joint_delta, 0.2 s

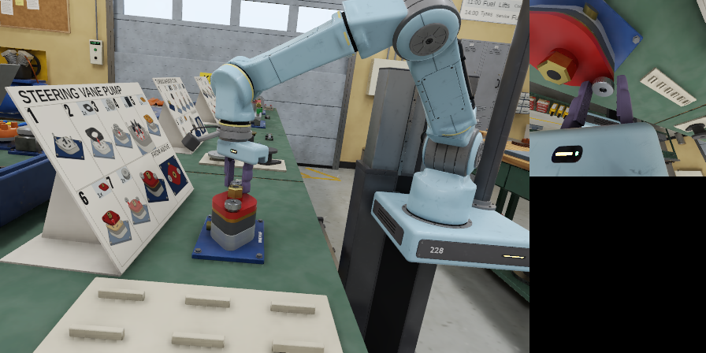R joints 40 51 -56 93 26 74 92, 220 -525 98, 0 0 -100, -67 -74 0, 37. Torso joints 527. Camera 906 -478 312, -96 3 -28, 0 100 9

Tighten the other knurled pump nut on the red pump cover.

R535469581484445460292500
